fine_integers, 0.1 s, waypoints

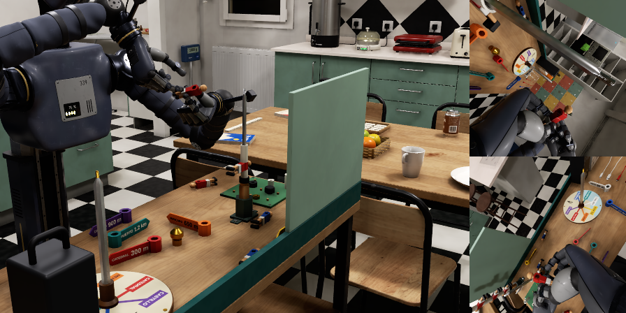R 517 -12 382, 40 78 -48, 37 -62 -69, 16, tips 15 25 124, 15 69 125, 7 43 74, -10 40 66, -22 39 60. L 513 19 342, 1 -74 67, -37 62 69, 2, tips 15 -34 124, 16 -57 126, 7 -45 62, -10 -43 56, -22 -42 51. Base. Camera 1374 -966 600, -56 77 -30, 81 59 0
51725,-1206,38245,-21372,-1975,-6835,1642,1515,2487,12412,1528,6917,12535,650,4340,7408,-969,4009,6595,-2155,3874,5967,51319,1912,34247,8309,-1475,3637,194,1542,-3400,12401,1605,-5658,12567,660,-4530,6221,-1007,-4338,5565,-2196,-4178,5053,0,0,0

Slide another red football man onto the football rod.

52312,-346,37372,-21379,-2058,-6816,1642,1530,2518,12415,1516,6896,12529,569,4348,7408,-971,4010,6512,-2140,3924,5950,51368,1830,34219,8350,-1560,3629,0,1617,-4566,12076,1802,-4532,12152,657,-4531,6210,-1038,-4278,5588,-2157,-4179,5045,-18,0,-2
